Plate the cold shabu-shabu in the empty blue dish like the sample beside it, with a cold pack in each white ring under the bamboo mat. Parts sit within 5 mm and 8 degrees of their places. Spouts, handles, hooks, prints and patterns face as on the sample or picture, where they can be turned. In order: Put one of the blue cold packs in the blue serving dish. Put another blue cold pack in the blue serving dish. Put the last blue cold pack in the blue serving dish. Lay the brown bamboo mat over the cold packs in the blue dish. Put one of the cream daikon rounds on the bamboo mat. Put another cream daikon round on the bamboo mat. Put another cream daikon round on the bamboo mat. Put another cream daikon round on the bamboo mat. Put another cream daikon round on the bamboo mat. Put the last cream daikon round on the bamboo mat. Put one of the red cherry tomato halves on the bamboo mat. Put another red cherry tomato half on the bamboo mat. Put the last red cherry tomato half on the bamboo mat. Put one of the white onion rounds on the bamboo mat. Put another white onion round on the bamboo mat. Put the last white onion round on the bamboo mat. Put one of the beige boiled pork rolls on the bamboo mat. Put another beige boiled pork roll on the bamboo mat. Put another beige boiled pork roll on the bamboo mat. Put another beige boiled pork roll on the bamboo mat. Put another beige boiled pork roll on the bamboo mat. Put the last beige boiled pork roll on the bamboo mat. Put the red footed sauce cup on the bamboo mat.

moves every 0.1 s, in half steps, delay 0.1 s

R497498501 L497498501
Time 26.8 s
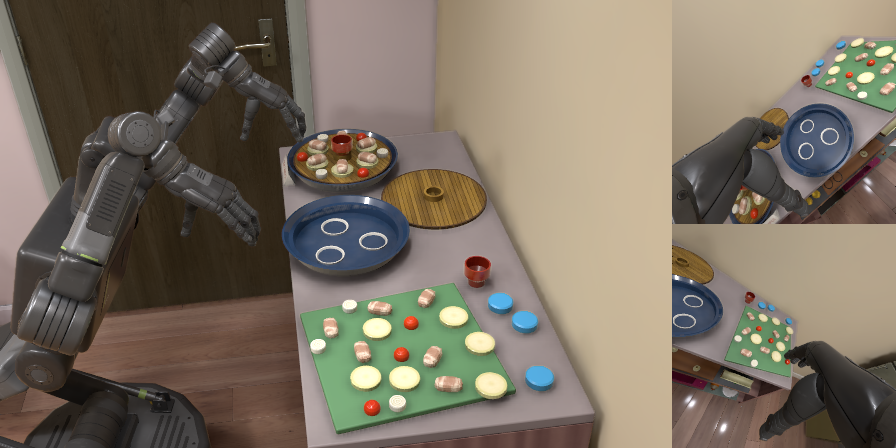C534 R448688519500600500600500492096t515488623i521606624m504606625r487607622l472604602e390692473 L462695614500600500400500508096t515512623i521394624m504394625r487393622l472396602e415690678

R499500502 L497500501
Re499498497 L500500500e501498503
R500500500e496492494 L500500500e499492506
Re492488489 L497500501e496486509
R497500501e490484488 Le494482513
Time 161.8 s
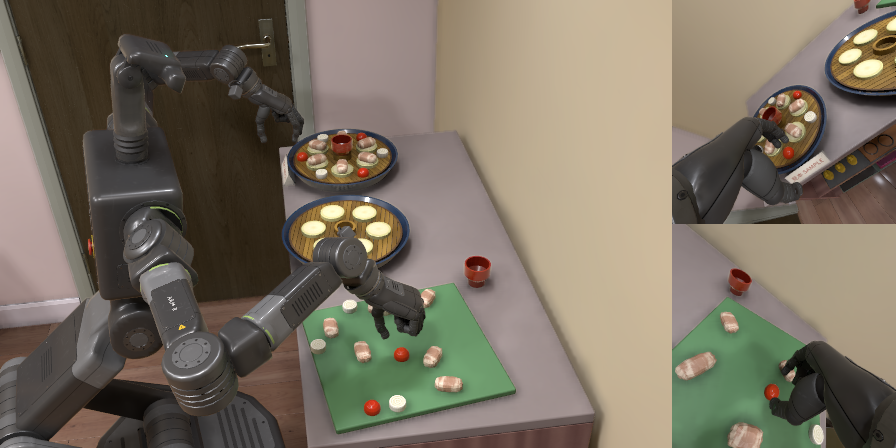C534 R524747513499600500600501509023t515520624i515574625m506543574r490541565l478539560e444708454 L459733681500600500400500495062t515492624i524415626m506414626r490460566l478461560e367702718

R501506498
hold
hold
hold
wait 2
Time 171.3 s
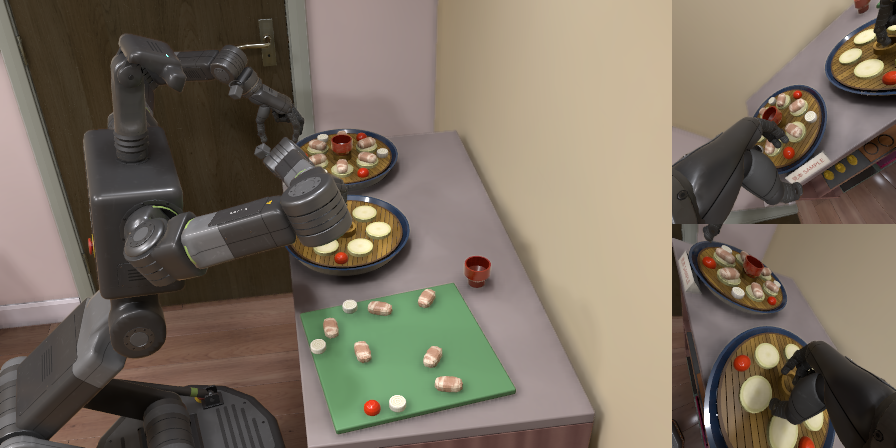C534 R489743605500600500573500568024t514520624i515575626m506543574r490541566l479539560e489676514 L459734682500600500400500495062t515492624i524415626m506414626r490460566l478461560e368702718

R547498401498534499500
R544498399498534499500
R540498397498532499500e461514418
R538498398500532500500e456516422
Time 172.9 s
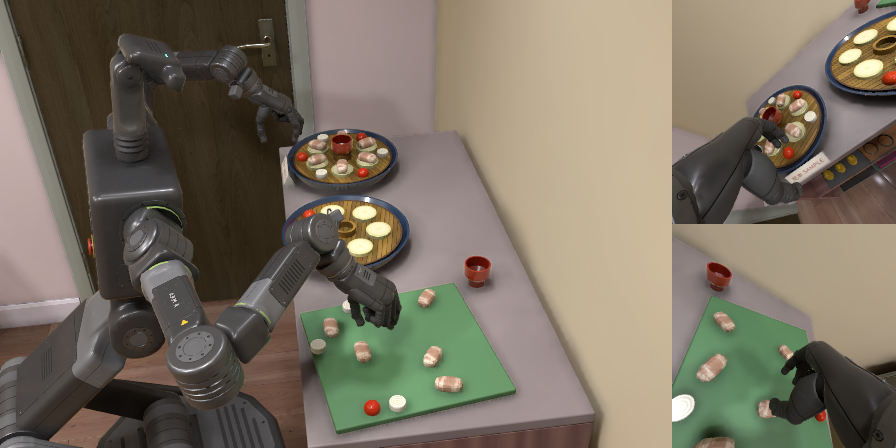C534 R512743513500600500596500473024t514520624i515575626m506543574r490541566l479539560e444707455 L459733682500600500400500495062t515492624i524415626m506414626r490460566l478461560e367702718

R495500390500534500500e441552484
R492504391500534500500e446552491
R489510401499530502500
R487518418497524501500
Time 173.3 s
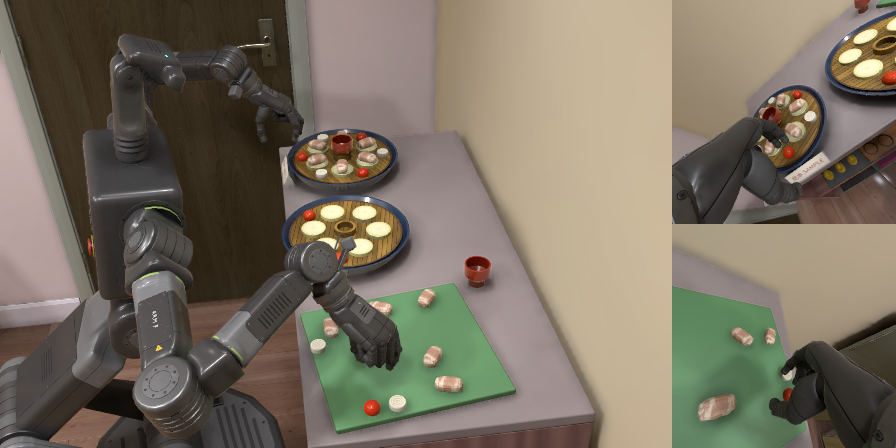C534 R511743493500600501588501453024t514520624i515575626m506543574r490541566l479539560e435716452 L459733682500600500400500495062t515492624i524415626m506414626r490460566l478461560e368702718

R490524439497518501500
R496522467498512499500
R500516487
R499508497
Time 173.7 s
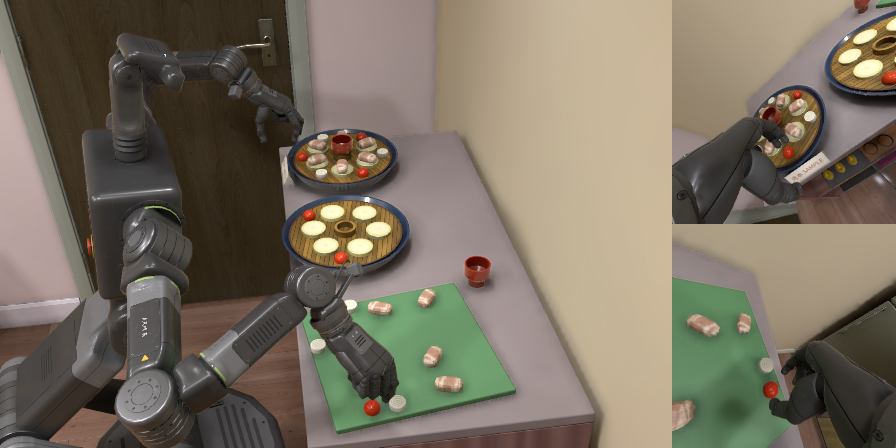C534 R509748481500600500582500443024t514520624i515575626m506543574r490541566l479539560e427721451 L459733681500600500400500495062t515492624i524415626m506414626r490460566l478461560e367702718

hold
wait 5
R501498503
hold
R502498501
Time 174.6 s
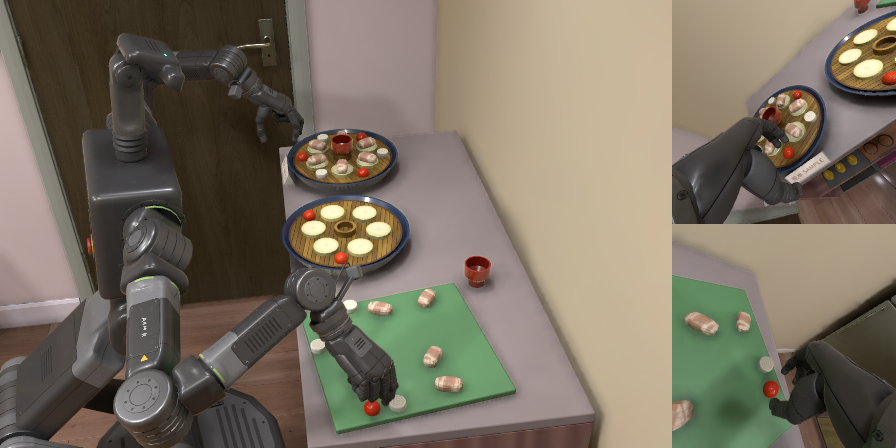C534 R509749481500600500582500443024t514520624i515575626m506543574r490541566l479539560e426721451 L459733681500600500400500495062t515492624i524415626m506414626r490460566l478461560e367702718

hold
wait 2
R500506500
R500516500
R499526502
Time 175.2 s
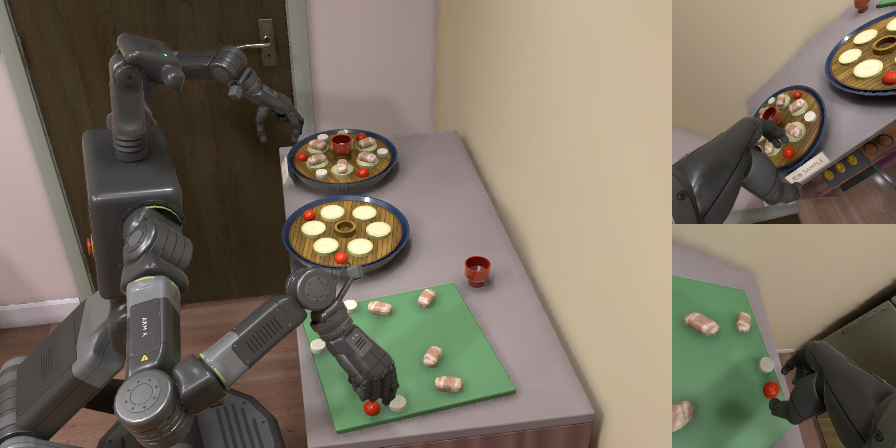C534 R509750481500600500582500443024t514520624i515575626m506543574r490541566l479539560e426721451 L459733681500600500400500495062t515492624i524415626m506414626r490460566l478461560e367702718

R499530502
R502524501e494506499
R502516501e499510502
Re500504500
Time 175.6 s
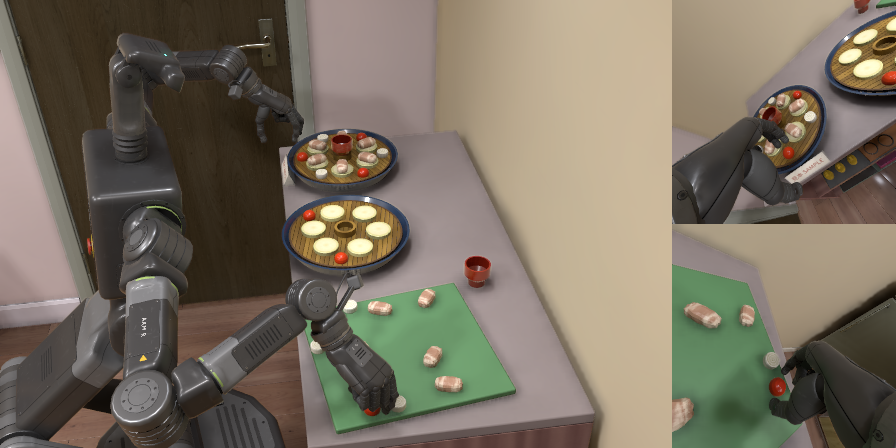C534 R509755481500600500582500443024t514520624i515575626m506543574r490541566l479539560e425722451 L459733681500600500400500495062t515492624i524415626m506414626r490460566l478461560e368702718

hold
hold
Ri500499500
hold
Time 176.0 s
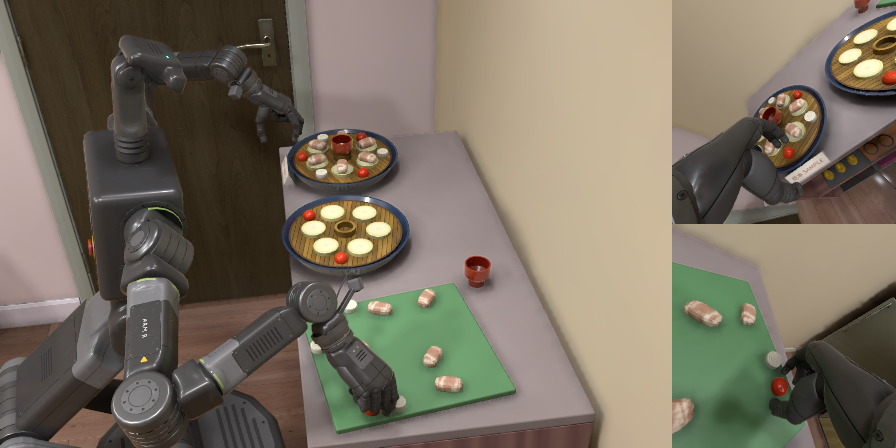C534 R509756481500600500582500443024t514520624i515575626m506543574r490541566l479539560e425722451 L459733682500600500400500495062t515492624i524415626m506414626r490460566l478461560e368703718

Rt501505500i500495500
hold
Rt500505500i499495500
Rt500504500i500494500
Rt500502499i500497499
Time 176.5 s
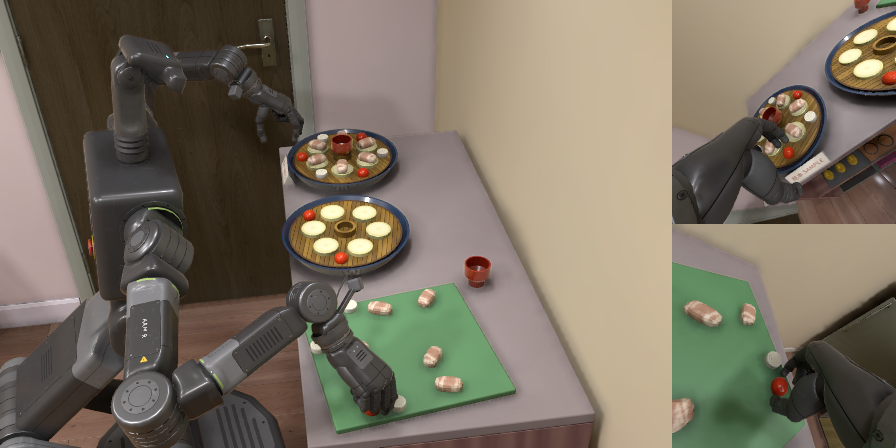C534 R509756481500600500582500443017t515525624i515570626m506543574r490541566l479539560e425722451 L459733682500600500400500495062t515492624i524415626m506414626r490460566l478461560e368703718

Rt500503499i500496499m500500499r500500499l500500498
Ri500497499m500500498r500500498
Rt500503500l500500498
R500492500m500500498r500500498
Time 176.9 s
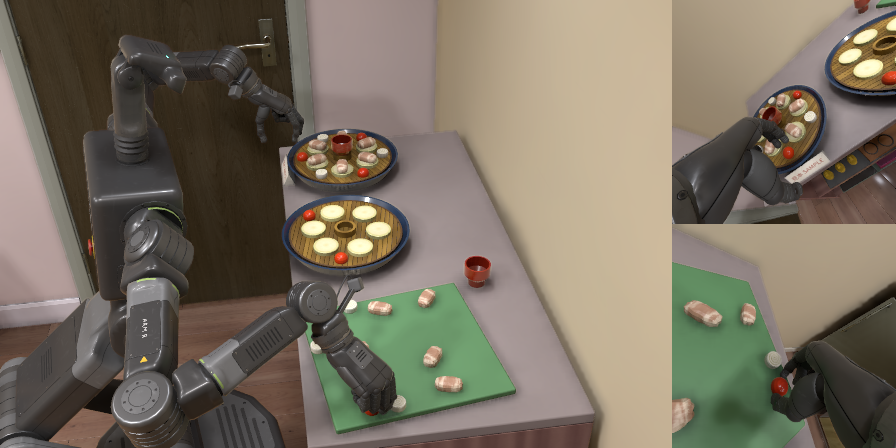C534 R509756481500600500582500443014t515526624i515567625m506543573r490540565l479539558e425722451 L459733681500600500400500495062t515492624i524415626m506414626r490460566l478461560e368703718

R500478500l500500499
R500468500
R502468501
R499476502
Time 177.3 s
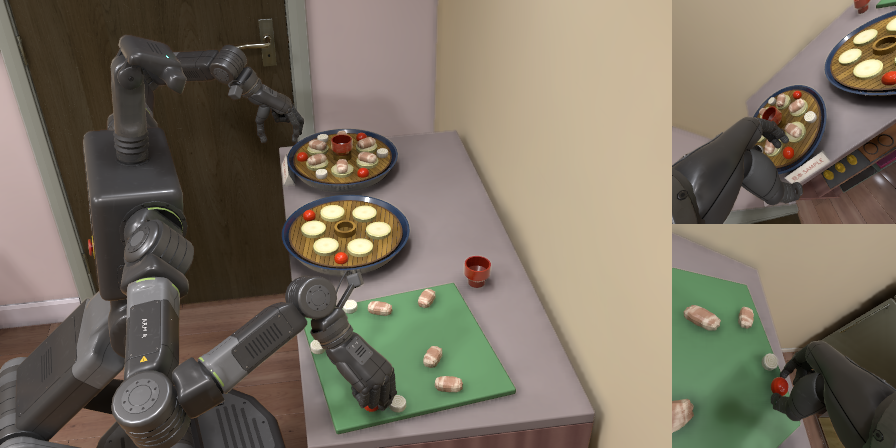C534 R509751481500600500582500443013t515527624i515567625m506543571r491540563l479539557e426721451 L459733681500600500400500495062t515492624i524415626m506414626r490460566l478461560e368703718

hold
R500496500
hold
hold
hold
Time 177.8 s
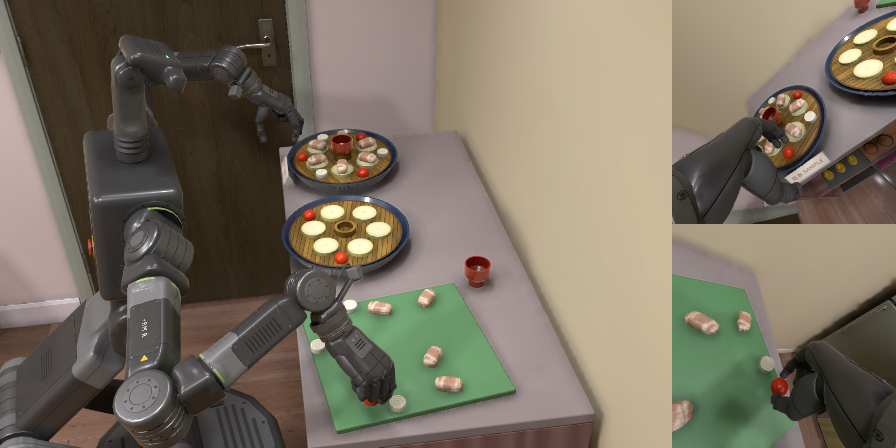C534 R509749481500600500582500443013t515527624i515567625m506543571r491540563l479539557e426721451 L459733681500600500400500495062t515492624i524415626m506414626r490460566l478461560e368703718

R502484510
R503470526500502500500
R507466557500506500500
R510470588500510500500
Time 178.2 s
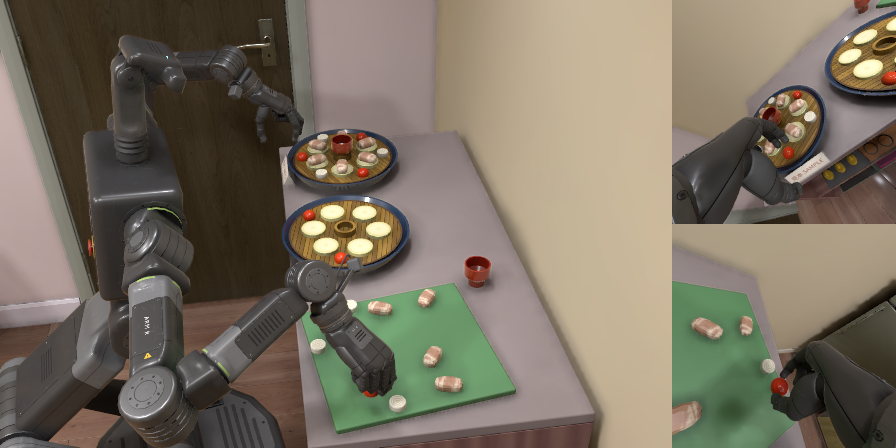C534 R510745487500600500581500441013t515527624i515567625m506543571r491540563l479539557e432717451 L459733681500600500400500495062t515492624i524415626m506414626r490460566l478461560e368703718

R513480609500512500500
R513490614499512502500e605418537
R513496614499512502500e606412553
R510498614500514500500e606412566
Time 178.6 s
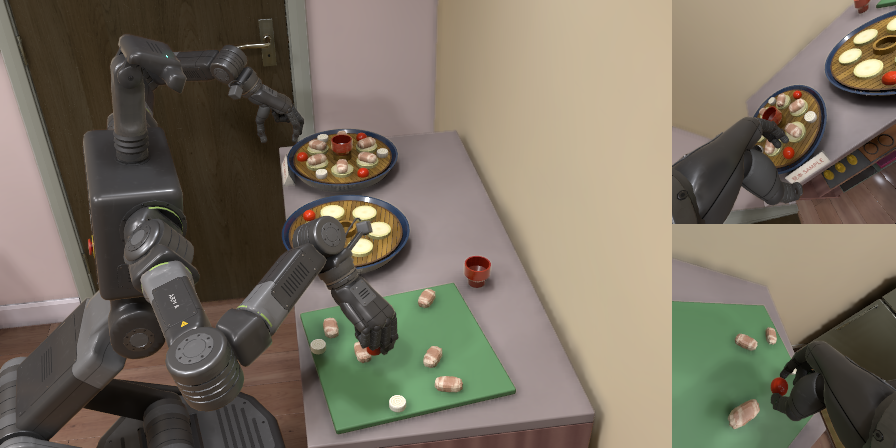C534 R512742510499600499576500435013t515527624i515567625m506543571r491540563l479539557e453700459 L459733682500600500400500495062t515492624i524415626m506414626r490460566l478461560e368702718

R510498614501514498500e602418582
R512498615503514499500
R513498614502512501500
R512498615502512501500
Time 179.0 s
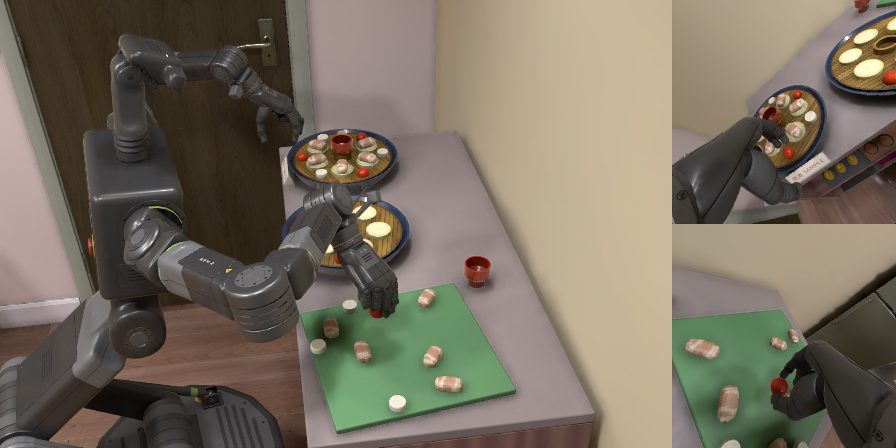C534 R515742534500600500569500427013t515527624i515567625m506543571r491540563l479539557e474685478 L459733682500600500400500495062t515492624i524415626m506414626r490460566l478461560e368702718

R510498614500512500500e570460615
R510498614500512500500e556454622
R511498613501512498500e544462623
R510498614503512499500e530462627
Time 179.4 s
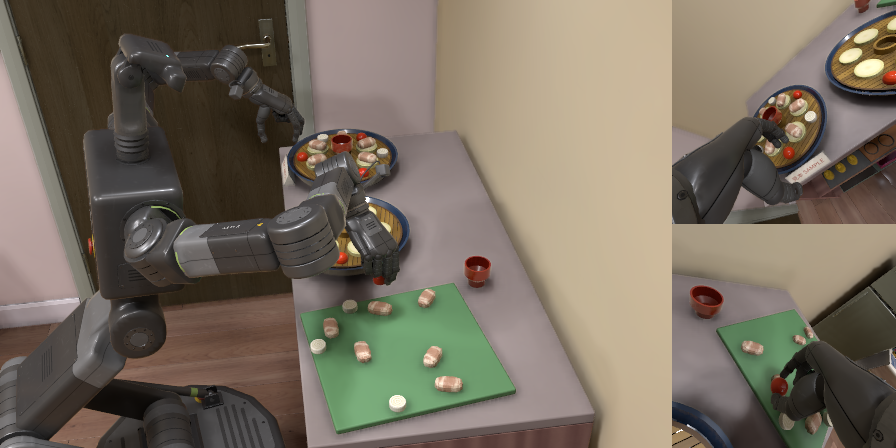C534 R517742558500600499562500421013t515527624i515567625m506543571r491540563l479539557e486677504 L459734682500600500400500495062t515492624i524415626m506414626r490460566l478461560e368702718

R510498614502512501500e521468629
R512496611500512500500e515486622
R510496610501512498500e512504620
R509498612501512498500e510522619
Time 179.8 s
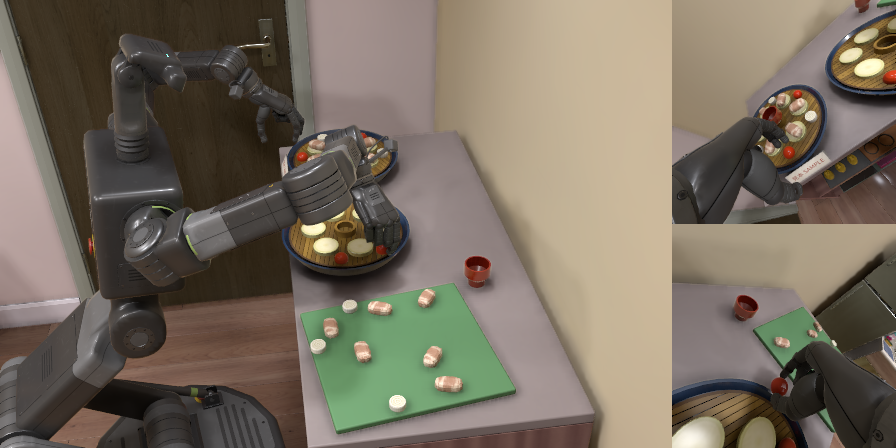C534 R520742583500600499554500416013t515527624i515567625m506543571r491540563l479539557e490674530 L459734682500600500400500495062t515492624i524415626m506414626r490460566l478461560e368703718

R509500612503512499500e503528615
R510502610502512501500e493530617
R511512604500512500500
R508518596501510498500e483552606
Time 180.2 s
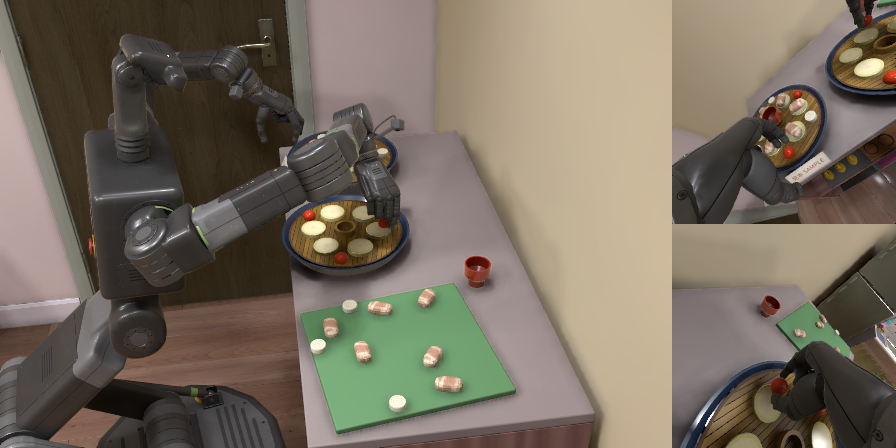C534 R522743607499600499546500411013t515527624i515567625m506543571r491540563l479539557e489680556 L459734682500600500400500495062t515492624i524415626m506414626r490460566l478461560e368702718

R505528570501508498500e488558579
R504530540e494552548
R504524515e501540521
R501514503e503524508
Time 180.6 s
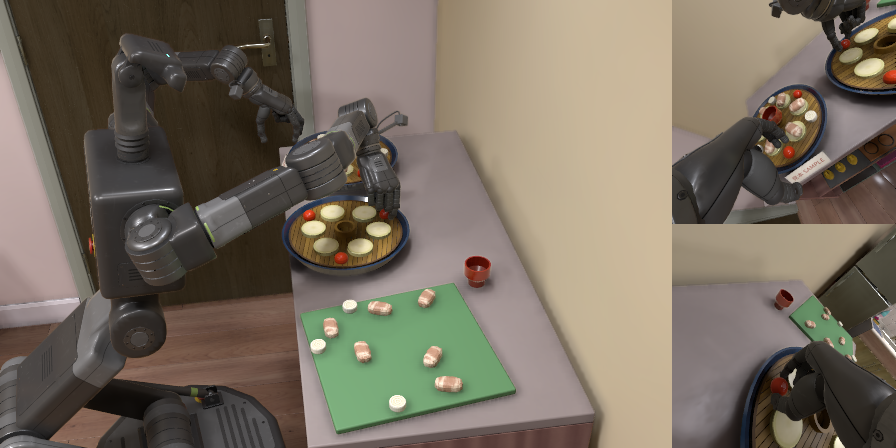C534 R523750618499600499543500410013t515527624i515567625m506543571r491540563l479539557e487691567 L459734682500600500400500495062t515492624i524415626m506414626r490460566l478461560e368702718

R499506497
R498502499503500499500
hold
R499498497
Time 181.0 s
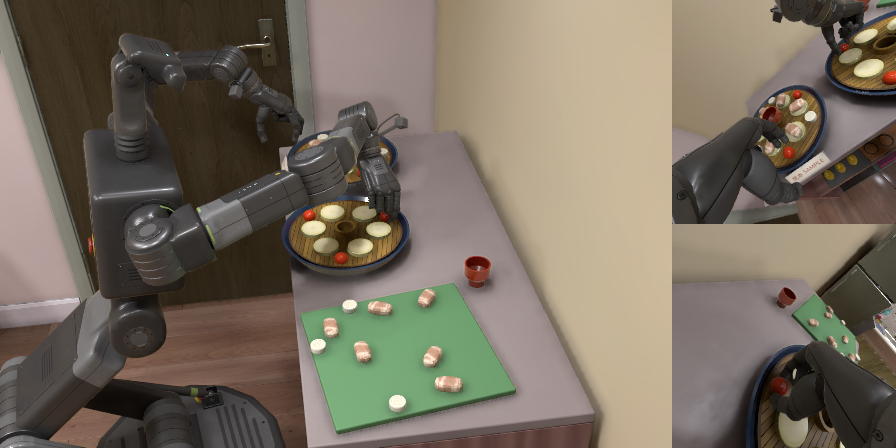C534 R523751618500600500543500410013t515527624i515567625m506543571r491540563l479539557e488692567 L459734682500600500400500495062t515492624i524415626m506414626r490460566l478461560e368702718

hold
hold
hold
hold
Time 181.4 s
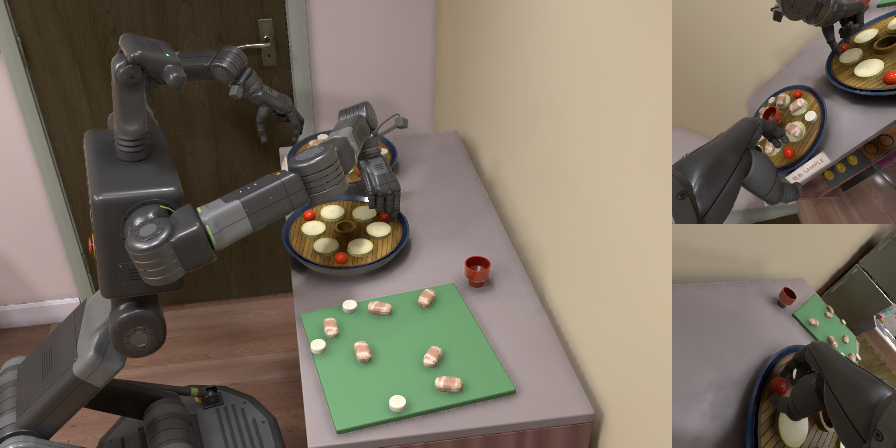C534 R523751618500600500543501410013t515527624i515567625m506543571r491540563l479539557e488692567 L459734682500600500400500495062t515492624i524415626m506414626r490460566l478461560e368702718

hold
R498496495
R496496494
hold
hold
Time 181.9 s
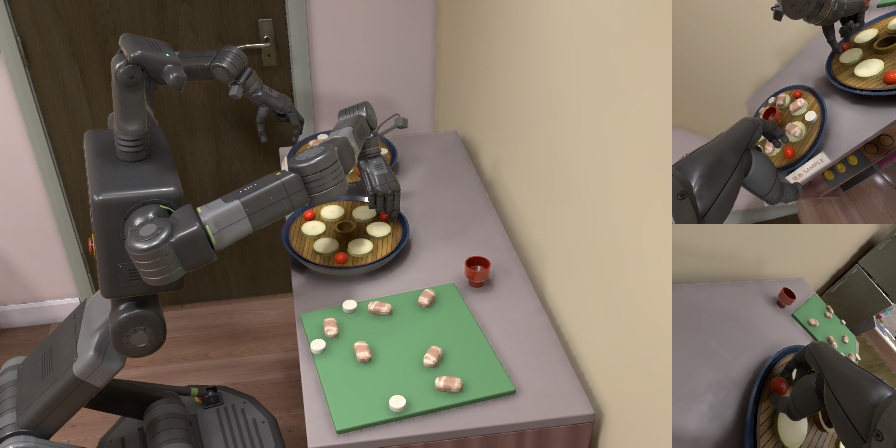C534 R523751617500600500543501410013t515527624i515567625m506543571r491540563l479539557e488692566 L459734682500600500400500495062t515492624i524415626m506414626r490460566l478461560e368702718

R499498497
hold
Rt500502500i500498500
Rt500499500i500501500m500500501r500500501l500500501
Rt500495500i500505500m500500502r500500502l500500502
Rt500493500i500506500
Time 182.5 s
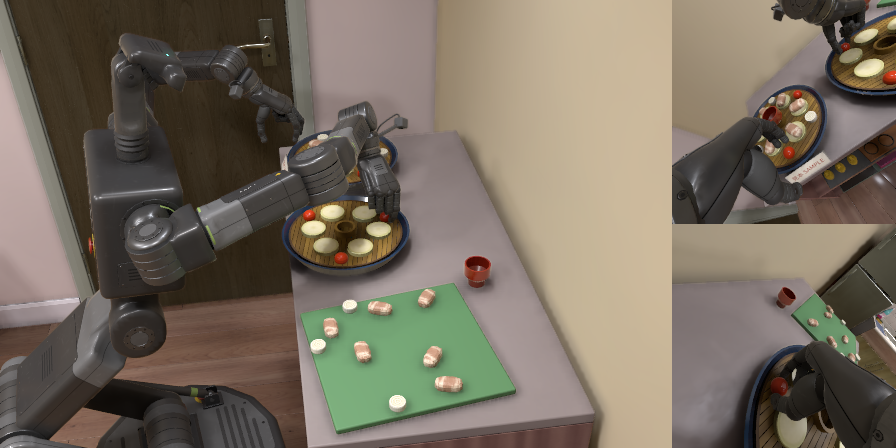C534 R523751617500600500543500410015t515525624i515568625m506543572r491540564l479539558e488692566 L459734682500600500400500495062t515492624i524415626m506414626r490460566l478461560e368702718

Rm500500502r500500502l500500502
hold
Rt500499500
hold
R497492496
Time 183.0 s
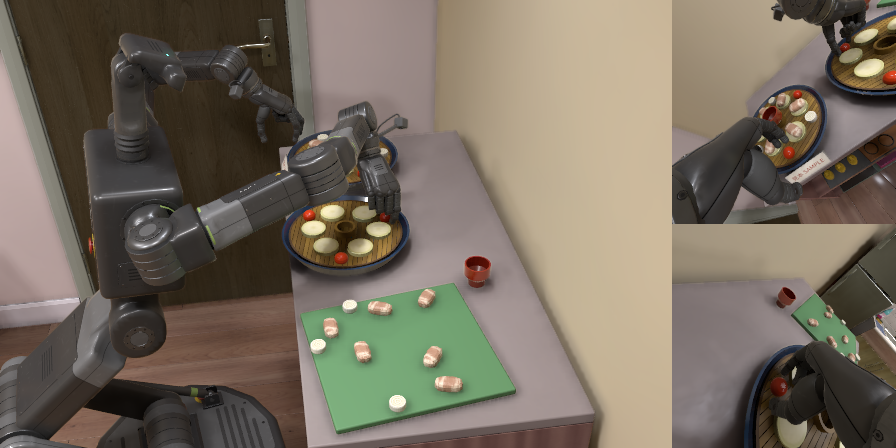C534 R523751617500600500543500410023t515520624i515573625m506543574r491540566l478539560e488692566 L459734682500600500400500495062t515492624i524415626m506414626r490460566l478461560e368702718

R498478495e502500501
R494466481
R484464452e512464450
R477470421e511436425
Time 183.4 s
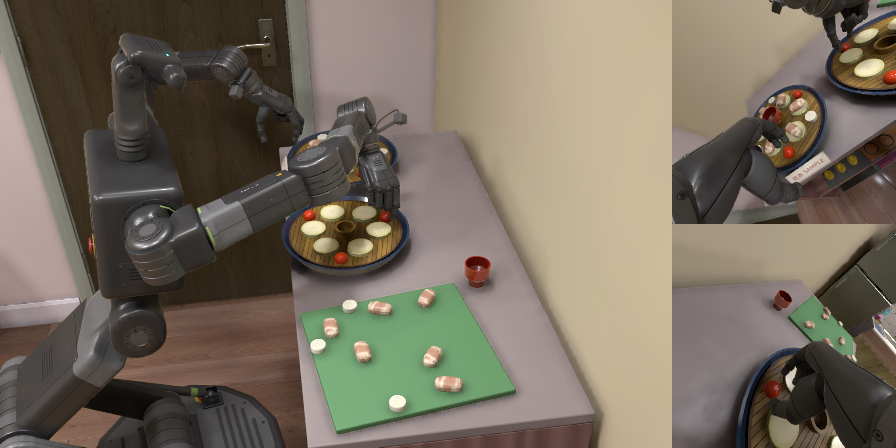C534 R521745613500600500543500410023t515520624i515573625m506543574r491540566l478539560e490688561 L459734682500600500400500495062t515492624i524415626m506414626r490460566l478461560e368702718

R470484403e502422416 Le498500499
R466494394e494424414
R464498393e492442413 Le498500499
R464498393e488450411
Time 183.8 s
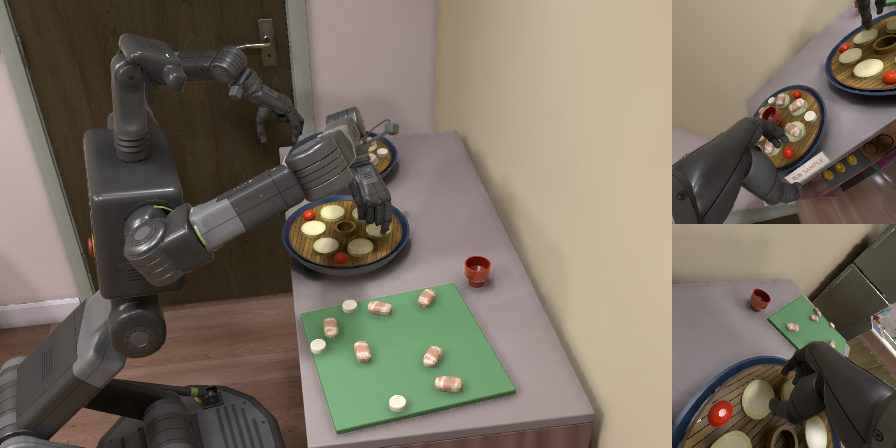C534 R515744592500600501543500410023t515520624i515573625m506543574r491540566l478539560e489673542 L459734682500600500400499495062t515492624i524415626m506414626r490460566l478461560e368702718

R466496394e487462411
R466500394e487480409
R466498394
R466498394
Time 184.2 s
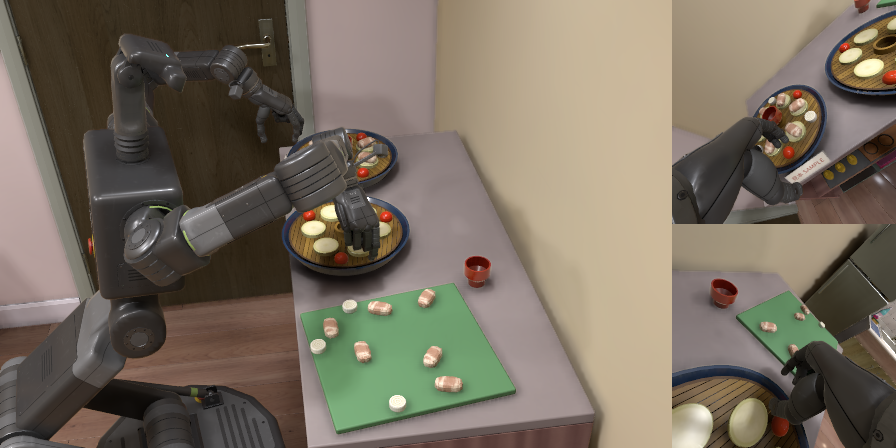C534 R508743570500600501543501410023t515520624i515573625m506543574r491540566l478539560e486667521 L459734682500600500400500495062t515492624i524415626m506414626r490460566l478461560e368702718

R466498394
R469502402
R474514418
R481526444e487514453
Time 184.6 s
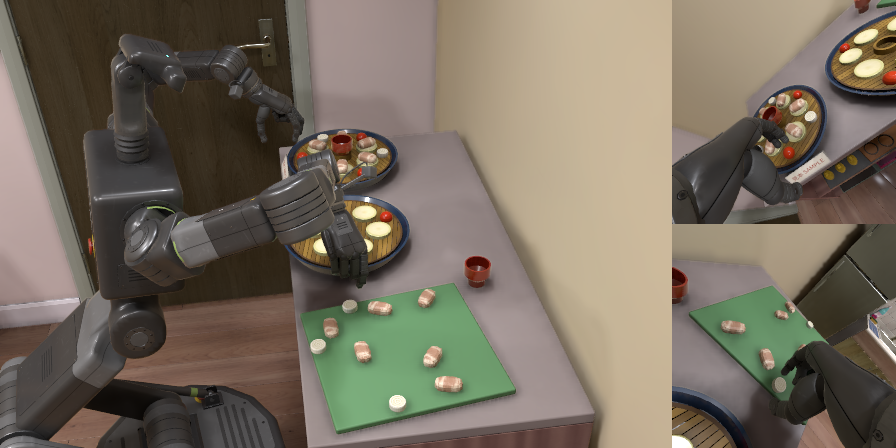C534 R501745550500600501543501410023t515520624i515573625m506543574r491540566l478539560e481669501 L459733682500600500400500495062t515492624i524415626m506414626r490460566l478461560e367702718

R492528471e497508487
R498522490e504506502
R499512497e504506504
Re502504501
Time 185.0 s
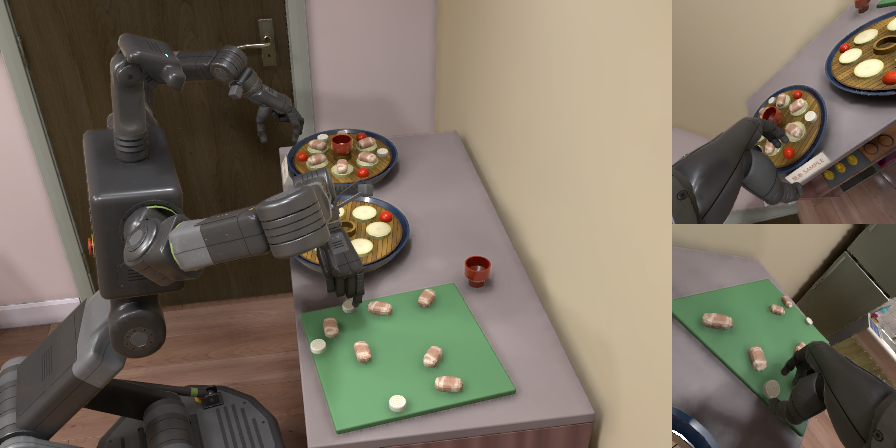C534 R500750547500600500543500410023t515520624i515573625m506543574r491540566l478539560e481671499 L459734682500600500400500495062t515492624i524415626m506414626r490460566l478461560e367702718

R498498499
hold
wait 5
R500500500
hold
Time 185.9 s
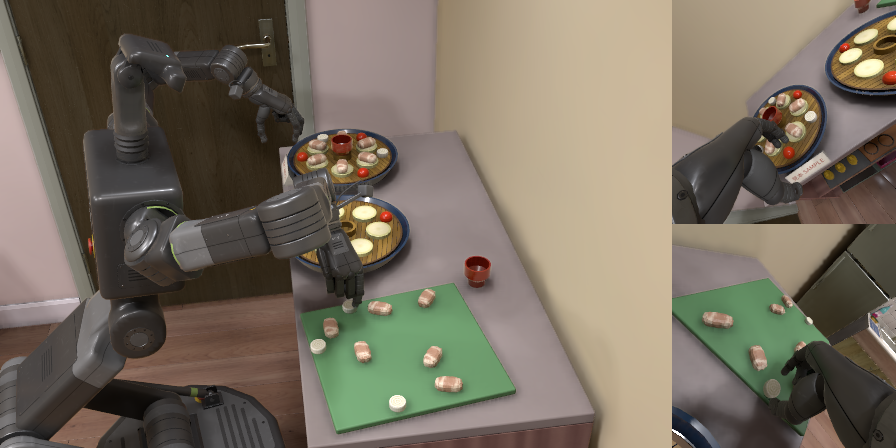C534 R500750547500600500543500410023t515520624i515573625m506543574r491540566l478539560e481671499 L459734682500600500400500495062t515492624i524415626m506414626r490460566l478461560e367702718

hold
hold
R499512497
R499524497
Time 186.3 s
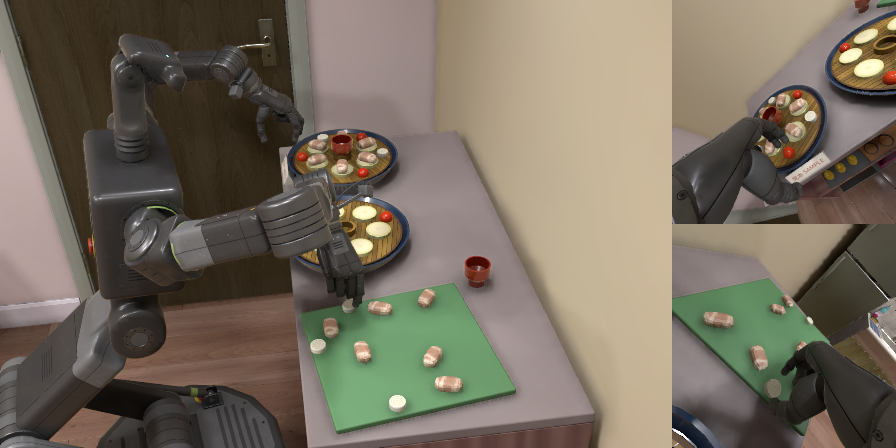C534 R500751547500600500543500410023t515520624i515573625m506543574r491540566l478539560e482671499 L459734682500600500400500495062t515492624i524415626m506414626r490460566l478461560e367702718

R499528497
R501522498
R498514499
hold
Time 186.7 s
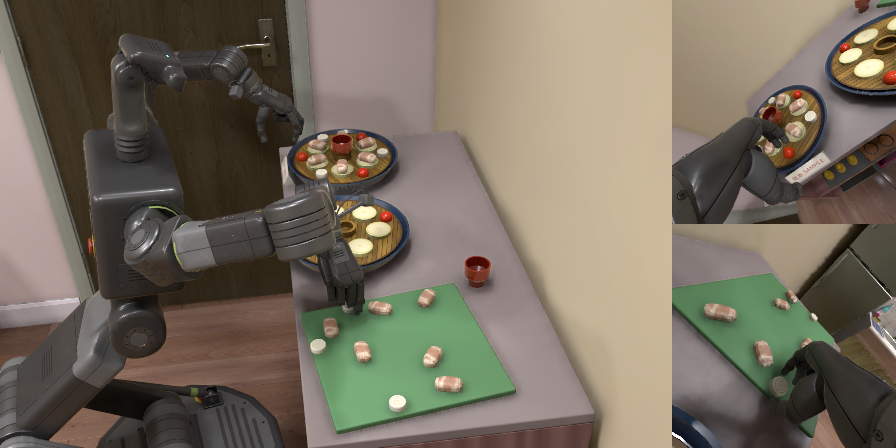C534 R500756547500600500543500410023t515520624i515573625m506543574r491540566l478539560e483674500 L459734682500600500400500495062t515492624i524415626m506414626r490460566l478461560e367702718

hold
hold
Rt500506500i500496500
hold
Ri500496500
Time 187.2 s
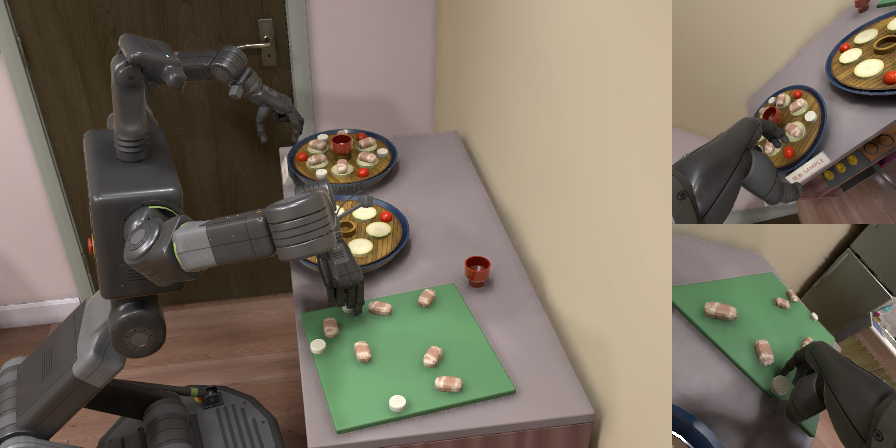C534 R500756547500600500543500410020t515522624i515572625m506543574r491540566l478539560e484674500 L459734682500600500400500495062t515492624i524415626m506414626r490460566l478461560e367702718

Rt500501500i499500500
Rt500503499i500497499m500500499r499500499l501500499
Rm500500498r499500498l501500498
R499490497m500500497r500500497l500500497
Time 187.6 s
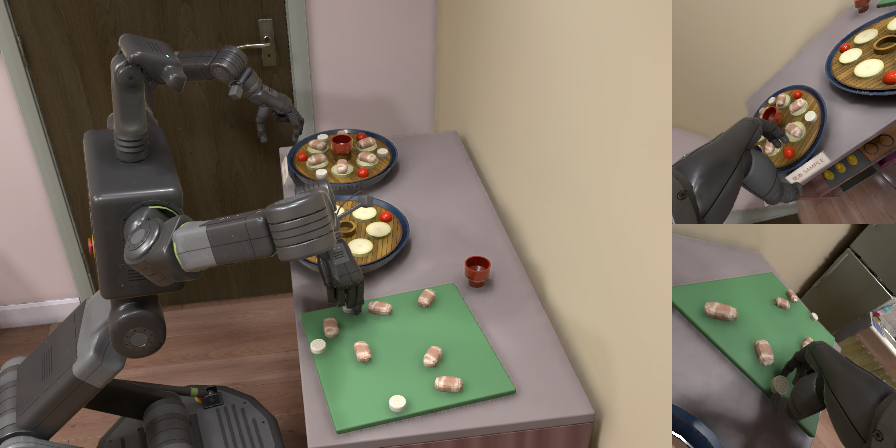C534 R500756547500600500543500410014t515526624i515569625m506543573r490540565l479539559e484674500 L459734682500600500400500495062t515492624i524415626m506414626r490460566l478461560e367702718

R501476498
R501468498i500498500m500501498r500501498l500501498
R499468497
R499478497
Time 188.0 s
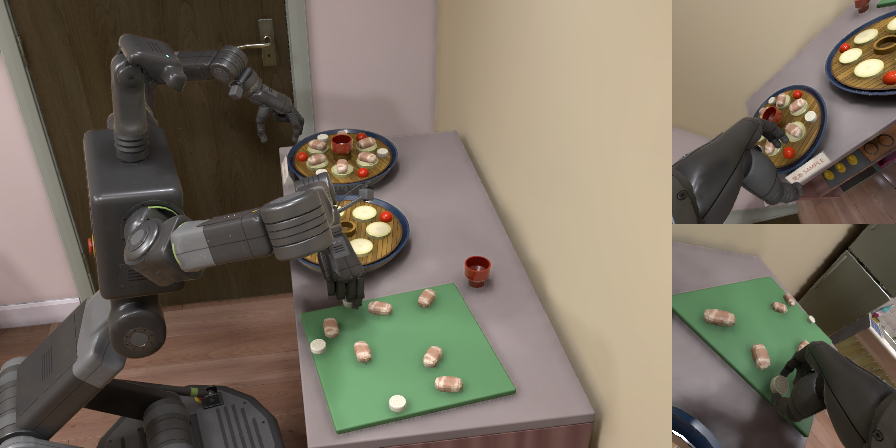C534 R501751547500600500543501410014t515526624i515569625m506544570r490541562l478540556e482672499 L459734682500600500400500495062t515492624i524415626m506414626r490460566l478461560e367702718

R498488499m500500499
hold
hold
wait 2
R496488504
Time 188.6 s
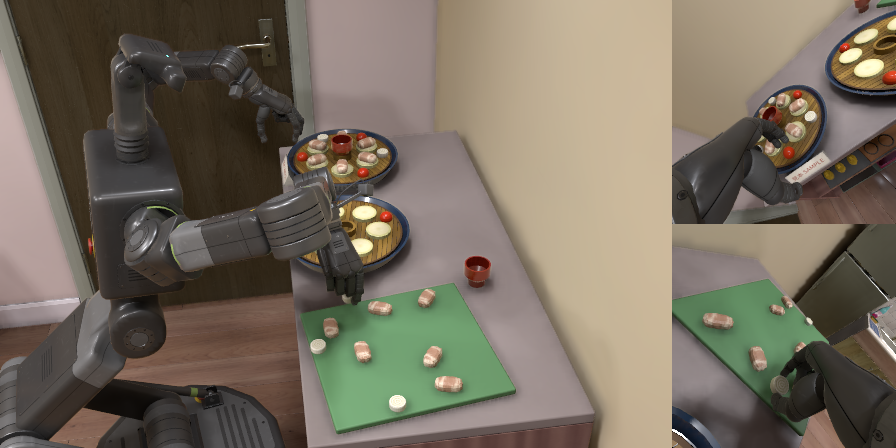C534 R500749547500600500543500410014t515526624i515569625m506544569r490541562l479540556e481671498 L459734682500600500400500495062t515492624i524415626m506414626r490460566l478461560e367702718

R491476513
R480468539
R465470565e509468572
R455480585e513468594
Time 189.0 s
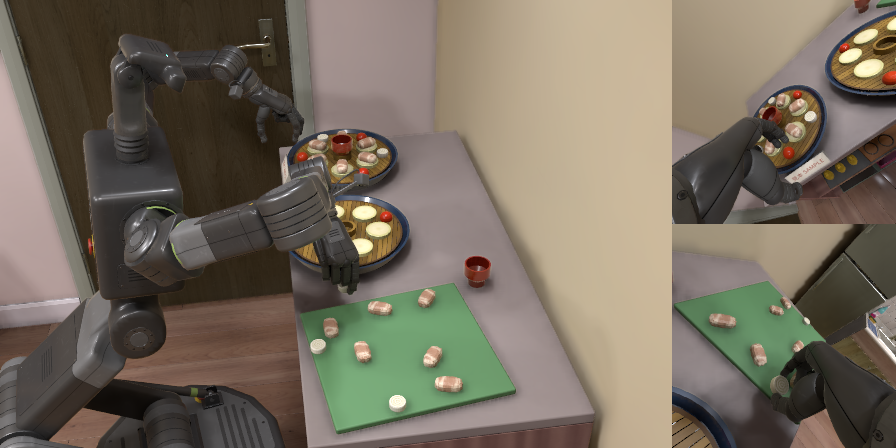C534 R496744555500600500543500410014t515526624i515569625m506544569r490541562l479540556e482667506 L459733682500600500400500495062t515492624i524415626m506414626r490460566l478461560e367702718

R453488590e512474602
R453496590
R453498590
R451502589
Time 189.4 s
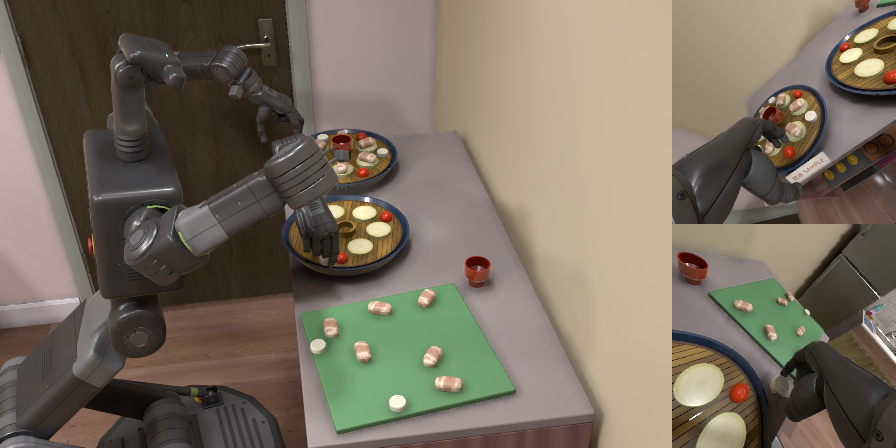C534 R488742572500600500543500410014t515526624i515568625m506544569r490541562l479540556e484663522 L459734682500600500400500495062t515492624i524415626m506414626r490460566l478461560e367702718

R452506588
R454516582e491504598
R460524572
R471528548
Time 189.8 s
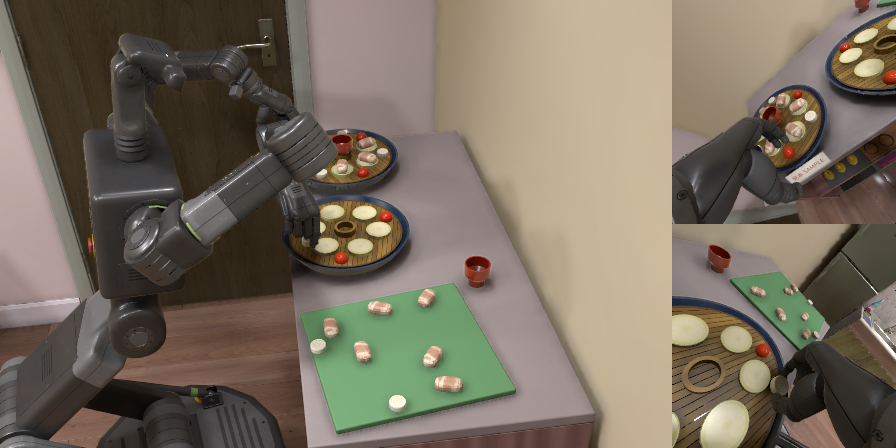C534 R477746592500600500543500410014t515526624i515568625m506544569r490541562l479540556e483664549 L459734682500600500400500495062t515492624i524415626m506414626r490460566l478461560e368702718

R485528526
R494520508
R498512499500500500500
R499504497
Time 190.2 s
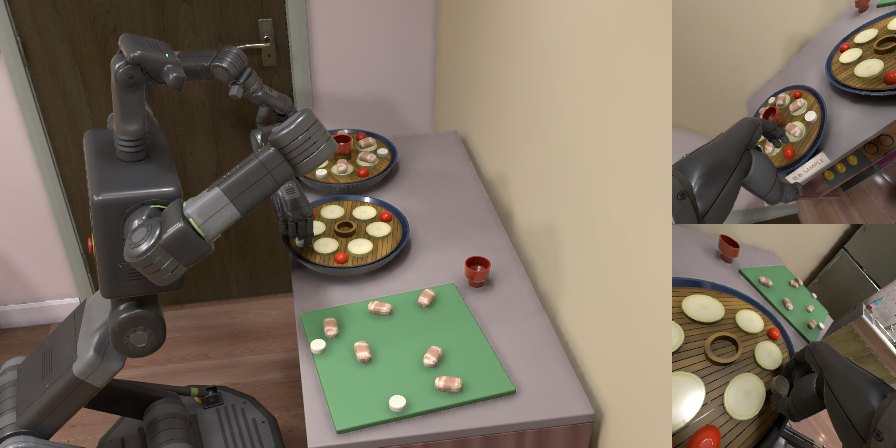C534 R475750596500600500543500410014t515526624i515568625m506544569r490541562l479540556e483667554 L459734682500600500400500495062t515492624i524415626m506414626r490460566l478461560e368702718

hold
hold
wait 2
Rt500501500m500500501
Rt500498500i500501500m500500502r500500502l500499501
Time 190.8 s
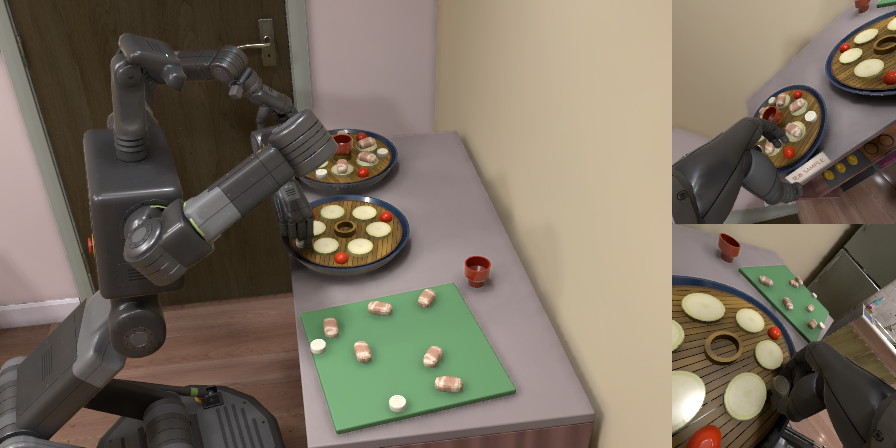C534 R475751596500600500543500410014t515526624i515568625m506544569r490541562l479540556e483667554 L459734682500600500400500495062t515492624i524415626m506414626r490460566l478461560e368702718

Rt500495500i500504500r500499503l500500502
Rt500494500i500505500m500500502r500499503l500500502
Rm500500502r500500502l500500502
Rm500500502r500500502
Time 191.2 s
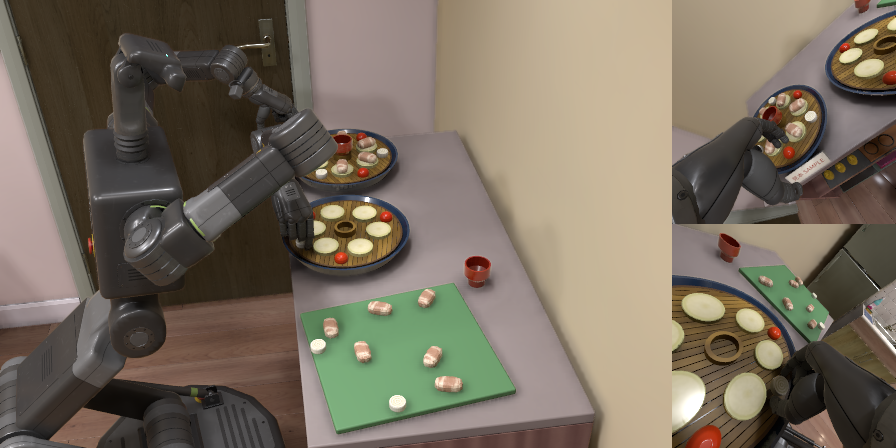C534 R475751596500600500543500410021t515521624i515573625m506544571r490540565l478540558e483667554 L459734682500600500400500495062t515492624i524415626m506414626r490460566l478461560e368702718

R500490496m500500503r500500501
R502476492m500500502
R510466471l501499501
R521464441500496500500
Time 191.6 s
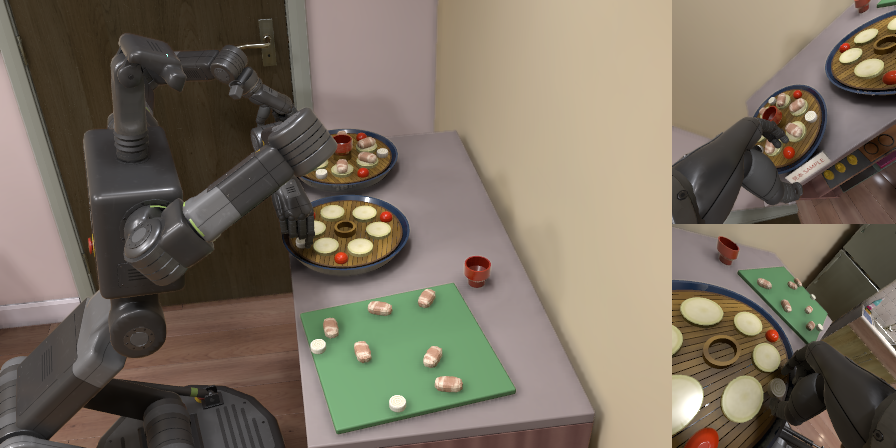C534 R476747594500600500543500410023t515520624i515574625m506544574r490540566l478539559e483665550 L459734682500600500400500495062t515492624i524415626m506414626r490460566l478461560e368702718

R531472415500494500500
R538486402500494500500e504488397
R540496397500494500500e500496393
R538500396500494500500e495504388
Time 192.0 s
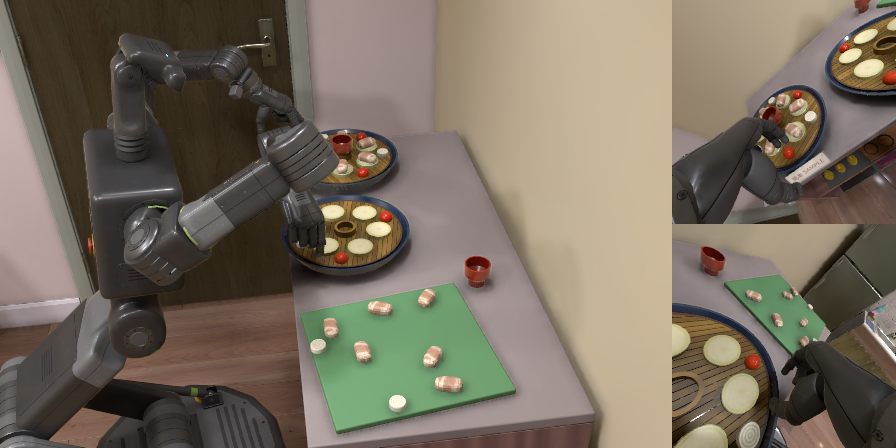C534 R483743577500600500546500411023t515520624i515574625m506544574r490540566l479539560e484663535 L459734682500600500400500495062t515492624i524415626m506414626r490460566l478461560e368702718

R538498396500494500500e489510383
R539498399498492499500
R540498397498492499500
R538500398498494499500
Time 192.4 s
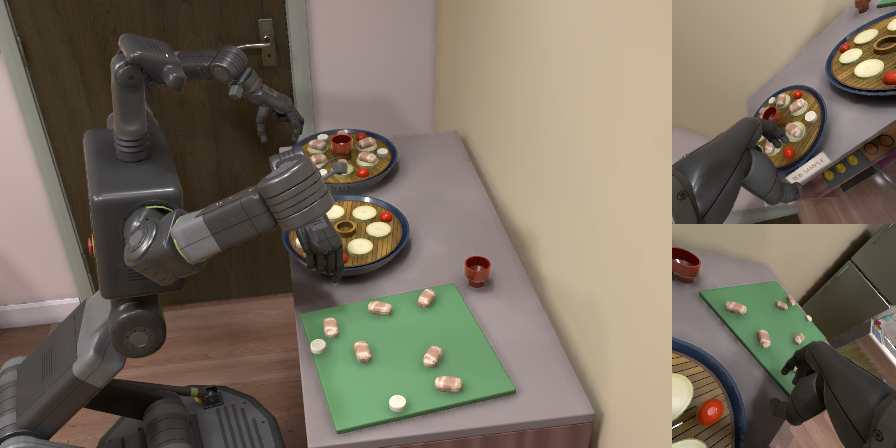C534 R491743556499600500551501414023t515520624i515574625m506544574r490540566l479539560e482665509 L459734682500600500400500495062t515492624i524415626m506414626r490460566l478461560e367702718

R538498398501494498500e455534388
R539498399501494498500e447538391
R539498399498494499500
R540500397498494499500
